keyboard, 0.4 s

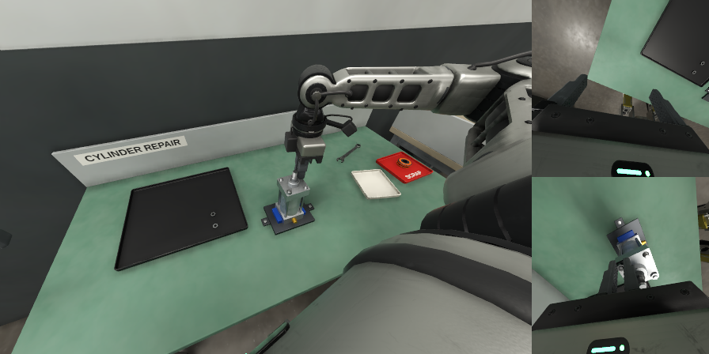R 89 319 341, 0 100 0, 11 0 -99, 12. L -409 224 77, 0 100 0, 84 0 54, 110. Base. Head -33 45. Camera 477, 0 71 71, 100 0 0

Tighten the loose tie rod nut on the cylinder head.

R> a1 w3 q34 z15
